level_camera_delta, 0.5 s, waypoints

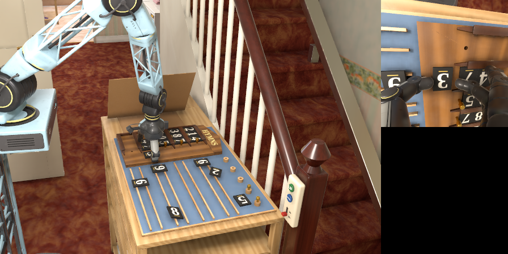R -134 903 1497, -5 99 16, -28 -17 95, 45, tips 0 -35 158, 30 100 174, 0 33 161, -30 99 174. Camera 936, 1 46 89, 100 -3 0

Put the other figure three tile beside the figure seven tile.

R475499579500498500501t500499500i500500500m500500500r500500500
